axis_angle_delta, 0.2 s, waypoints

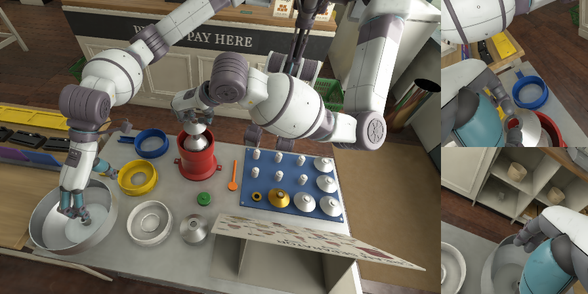R 875 -383 156, 0 0 -100, 100 3 0, 107, tips 21 -6 153, 30 121 154, 6 121 155. L 578 -227 232, -18 -2 -98, -16 99 1, 13, tips 24 -35 133, 26 -80 136, 9 -56 79. Camera 1017 26 712, -60 -22 -77, -37 93 3

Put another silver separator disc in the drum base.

right position: 0.0 0.1 0.1; gripper: 10.7; thumb: 0.0 0.0 0.0; index: 0.0 0.0 0.0; middle: 0.0 0.0 0.0
left position: 0.0 0.0 -1.5; rotation: -0.53 -0.85 0.02 0.5; gripper: 0.0; thumb: 0.0 -0.5 -0.2; index: 0.1 0.6 -0.2; middle: 0.0 0.0 0.0
